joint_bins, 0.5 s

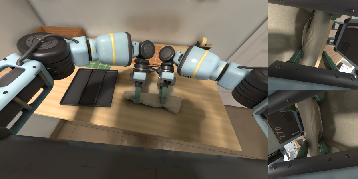R joints 111 20 -93 72 133 -111 -27, 423 -100 45, -85 7 -53, 53 -5 -85, 33. L joints 122 5 -104 69 130 -99 -33, 432 9 41, -66 5 -75, -74 7 66, 64. Torso joints 339. Base. Head 5 55. Camera 208 6 429, 57 5 -82, 9 -100 0

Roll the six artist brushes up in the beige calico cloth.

128 128 128 128 128 128 128 71 154 148 121 193 89 184 161 149 128 128 128 128 128 128
